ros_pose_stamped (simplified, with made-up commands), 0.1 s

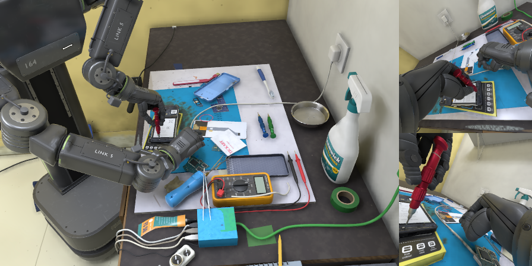R 553 129 38, -27 67 -69, 19 74 65, 0, tips 18 36 68, 15 37 103, 5 36 63, -8 34 55, -18 32 50. L 468 75 88, 17 -3 -98, -38 -92 -4, 1, tips 16 -33 104, 20 -51 106, 5 -41 101, -9 -36 47, -19 -35 43. Camera 1048 -332 707, -51 51 -69, 73 68 -5
right_pose: {position: {x: 0.5533, y: 0.1285, z: 0.0379}, orientation: {x: -0.040, y: -0.919, z: -0.358, w: 0.161}}
right_gripper: {position: 0.0000}
right_thumb: {thumb_x: 0.0179, thumb_y: 0.0365, thumb_z: 0.0676}
right_index: {index_x: 0.0154, index_y: 0.0370, index_z: 0.1034}
right_middle: {middle_x: 0.0052, middle_y: 0.0363, middle_z: 0.0628}
right_ring: {ring_x: -0.0084, ring_y: 0.0338, ring_z: 0.0554}
right_little: {little_x: -0.0184, little_y: 0.0323, little_z: 0.0501}
left_pose: {position: {x: 0.4682, y: 0.0752, z: 0.0876}, orientation: {x: -0.977, y: 0.196, z: -0.087, w: 0.001}}
left_gripper: {position: 0.0009}
left_thumb: {thumb_x: 0.0158, thumb_y: -0.0326, thumb_z: 0.1038}
left_index: {index_x: 0.0203, index_y: -0.0515, index_z: 0.1060}
left_middle: {middle_x: 0.0045, middle_y: -0.0406, middle_z: 0.1006}
left_ring: {ring_x: -0.0086, ring_y: -0.0365, ring_z: 0.0473}
left_little: {little_x: -0.0186, little_y: -0.0349, little_z: 0.0427}

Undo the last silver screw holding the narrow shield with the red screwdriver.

right_pose: {position: {x: 0.5533, y: 0.1287, z: 0.0381}, orientation: {x: -0.040, y: -0.919, z: -0.358, w: 0.161}}
right_thumb: {thumb_x: 0.0179, thumb_y: 0.0370, thumb_z: 0.0673}
right_index: {index_x: 0.0151, index_y: 0.0385, index_z: 0.1036}
right_middle: {middle_x: 0.0052, middle_y: 0.0363, middle_z: 0.0627}
right_ring: {ring_x: -0.0083, ring_y: 0.0338, ring_z: 0.0553}
left_pose: {position: {x: 0.4687, y: 0.0765, z: 0.0901}, orientation: {x: -0.934, y: 0.347, z: -0.086, w: -0.012}}
left_gripper: {position: 0.0000}
left_thumb: {thumb_x: 0.0207, thumb_y: -0.0492, thumb_z: 0.0966}
left_index: {index_x: 0.0165, index_y: -0.0330, index_z: 0.0978}
left_middle: {middle_x: 0.0045, middle_y: -0.0405, middle_z: 0.1005}
left_ring: {ring_x: -0.0087, ring_y: -0.0366, ring_z: 0.0472}
left_little: {little_x: -0.0184, little_y: -0.0349, little_z: 0.0427}
